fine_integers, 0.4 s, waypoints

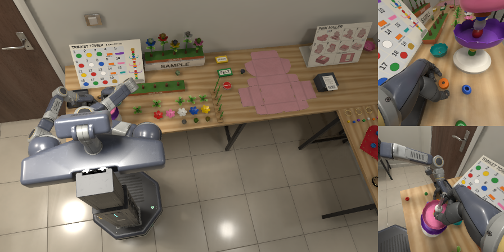R 431 -3 213, -30 30 -91, 71 71 0, 9, tips 16 29 124, 15 63 126, 7 44 67, -10 41 60, -21 41 55. L 511 105 15, -37 -21 -91, -50 87 1, 29, tips 15 -17 125, 15 -77 125, 7 -44 74, -10 -40 66, -21 -39 59. Base. Camera -386 -211 1685, 38 -15 -91, -17 -98 8
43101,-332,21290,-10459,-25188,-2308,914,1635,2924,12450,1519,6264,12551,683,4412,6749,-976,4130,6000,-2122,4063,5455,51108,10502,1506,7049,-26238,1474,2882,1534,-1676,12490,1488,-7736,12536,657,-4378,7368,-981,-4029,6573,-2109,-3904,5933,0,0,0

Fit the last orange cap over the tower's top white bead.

43047,-351,21263,-10470,-25194,-2302,0,1566,3168,12403,1569,6015,12502,676,4422,6730,-984,4127,5988,-2081,4065,5475,50997,10513,1282,7042,-26222,1515,2356,1425,-2038,12422,1488,-7277,12531,658,-4379,7378,-989,-3996,6525,-2153,-3906,5853,3,-17,3
